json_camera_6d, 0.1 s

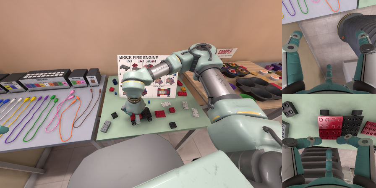R -29 121 516, -1 68 73, 97 19 -17, 39, tips 0 -29 133, 25 15 134, -21 12 133. L -434 119 214, 0 70 71, 89 -33 33, 142, tips 0 82 147, 71 -41 147, -71 -41 147. Base. Head -18 45. Camera 527, 0 -71 -71
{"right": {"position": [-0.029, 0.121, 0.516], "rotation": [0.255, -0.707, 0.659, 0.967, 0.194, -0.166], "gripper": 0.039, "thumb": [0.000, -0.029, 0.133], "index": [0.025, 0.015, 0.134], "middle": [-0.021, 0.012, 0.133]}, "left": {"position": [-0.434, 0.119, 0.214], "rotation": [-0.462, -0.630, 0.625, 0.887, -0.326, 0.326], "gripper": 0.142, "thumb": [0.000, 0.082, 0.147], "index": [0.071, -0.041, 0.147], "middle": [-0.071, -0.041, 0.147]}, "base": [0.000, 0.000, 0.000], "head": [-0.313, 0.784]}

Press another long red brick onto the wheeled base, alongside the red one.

{"right": {"position": [-0.030, 0.121, 0.519], "rotation": [0.255, -0.701, 0.666, 0.967, 0.191, -0.169], "gripper": 0.024, "thumb": [0.000, -0.026, 0.133], "index": [0.016, 0.010, 0.133], "middle": [-0.011, 0.006, 0.133]}, "left": {"position": [-0.433, 0.119, 0.214], "rotation": [-0.462, -0.630, 0.624, 0.887, -0.326, 0.326], "gripper": 0.142, "thumb": [0.000, 0.082, 0.147], "index": [0.071, -0.041, 0.147], "middle": [-0.071, -0.041, 0.147]}, "base": [0.000, 0.000, 0.000], "head": [-0.312, 0.784]}
